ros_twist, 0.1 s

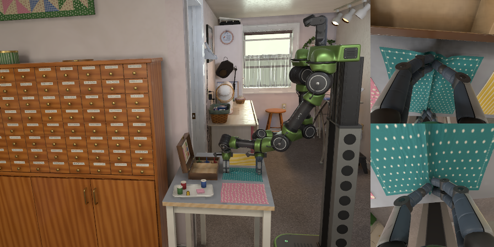R 354 -34 818, 0 1 -100, -4 -100 -1, 0, tips 0 -9 146, 12 6 147, -12 6 147. L 562 -41 817, 0 0 -100, -4 -100 0, 0, tips 0 7 145, 12 -5 146, -12 -5 146. Base. Camera 500 1859 1595, 16 -96 -23, -99 -16 -4

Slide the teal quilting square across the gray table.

right_twist: {linear: {x: 0.000, y: -0.013, z: 0.033}, angular: {x: 0.00, y: 0.00, z: 0.00}}
right_gripper: {position: 0.000}
right_thumb: {thumb_x: 0.000, thumb_y: 0.000, thumb_z: 0.000}
right_index: {index_x: 0.000, index_y: 0.000, index_z: 0.000}
right_middle: {middle_x: 0.000, middle_y: 0.000, middle_z: 0.000}
left_twist: {linear: {x: -0.003, y: -0.013, z: 0.037}, angular: {x: 0.00, y: 0.00, z: 0.00}}
left_gripper: {position: 0.000}
left_thumb: {thumb_x: 0.000, thumb_y: 0.000, thumb_z: 0.000}
left_index: {index_x: 0.000, index_y: 0.000, index_z: 0.000}
left_middle: {middle_x: 0.000, middle_y: 0.000, middle_z: 0.000}
cmd_vel: {linear: {x: 0.000, y: 0.000}, angular: {z: 0.00}}
